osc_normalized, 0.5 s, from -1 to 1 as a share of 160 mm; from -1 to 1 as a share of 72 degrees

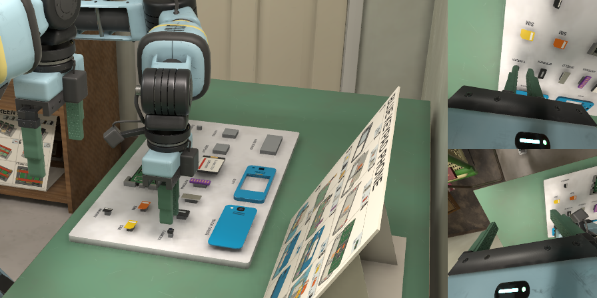R 387 -191 1018, 0 0 -100, 0 100 0, 110. L 498 -46 852, -1 1 -100, -1 100 1, 18. Base. Camera 832 -1027 1468, -22 87 -44, 97 25 1

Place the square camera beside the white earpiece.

[0.000, 0.000, 0.000, 0.000, 0.000, 0.000, -1.00, 0.027, -0.055, -0.045, 0.000, 0.000, 0.000, 0.67, 0.000, 0.000, 0.000]
